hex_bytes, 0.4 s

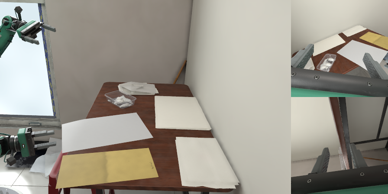R -376 548 815, 94 -1 33, 1 100 0, 45. L -486 173 1141, 91 20 -35, -41 40 -82, 110. Camera 543, 1 39 92, 100 -3 0

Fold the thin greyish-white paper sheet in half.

7FD81E9CF800800800967800800800800800800000
